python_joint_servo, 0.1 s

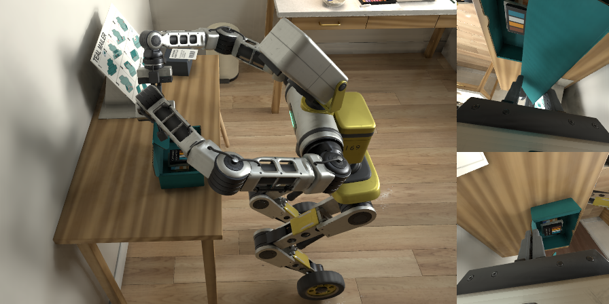R joints 102 34 -82 65 114 -94 -55, 541 -153 151, -1 42 -91, -100 -3 0, 2. L joints 108 16 -89 65 124 -75 -38, 522 -36 183, 2 -56 -83, 100 3 1, 39. Torso joints 203. Base. Camera 357 860 985, -4 -68 -73, -100 6 0
right.servo_j([1.778, 0.589, -1.429, 1.134, 1.996, -1.639, -0.959])
right.gripper.move(0.002)
left.servo_j([1.889, 0.282, -1.554, 1.143, 2.163, -1.310, -0.664])
left.gripper.move(0.039)
torso.move(0.203)
base.move(0.000, 0.000, 0.000)

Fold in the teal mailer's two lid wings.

right.servo_j([1.778, 0.587, -1.429, 1.132, 1.998, -1.642, -0.960])
right.gripper.move(0.000)
left.servo_j([1.882, 0.264, -1.553, 1.103, 2.155, -1.321, -0.688])
left.gripper.move(0.038)
